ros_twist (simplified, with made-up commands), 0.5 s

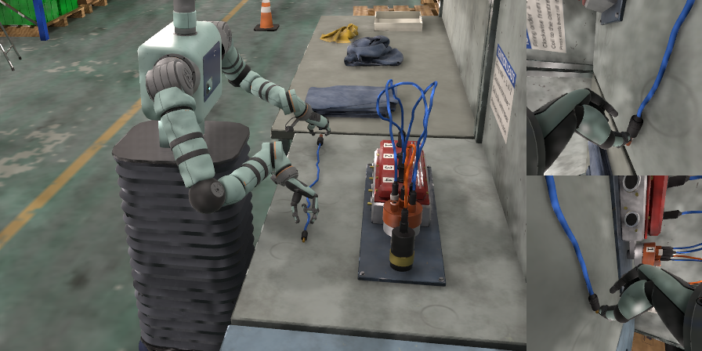R 381 -224 845, 2 -63 -78, 100 4 0, 15, tips 13 20 104, 13 59 105, 5 36 62. L 360 377 849, -2 57 -82, -100 -4 0, 20, tips 13 -16 104, 13 -62 105, 5 -36 62. Base. Camera 572 -1705 1729, -18 88 -45, 98 18 -4

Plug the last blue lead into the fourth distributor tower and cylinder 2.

right_twist: {linear: {x: 0.001, y: -0.031, z: -0.059}, angular: {x: 0.00, y: 0.00, z: 0.00}}
right_gripper: {position: 0.015}
right_thumb: {thumb_x: 0.000, thumb_y: 0.000, thumb_z: 0.000}
right_index: {index_x: 0.000, index_y: 0.000, index_z: 0.000}
right_middle: {middle_x: 0.000, middle_y: 0.000, middle_z: 0.000}
left_twist: {linear: {x: -0.001, y: 0.026, z: -0.063}, angular: {x: 0.00, y: 0.00, z: 0.00}}
left_gripper: {position: 0.020}
left_thumb: {thumb_x: 0.000, thumb_y: 0.000, thumb_z: 0.000}
left_index: {index_x: 0.000, index_y: 0.000, index_z: 0.000}
left_middle: {middle_x: 0.000, middle_y: 0.000, middle_z: 0.000}
cmd_vel: {linear: {x: 0.000, y: 0.000}, angular: {z: 0.000}}
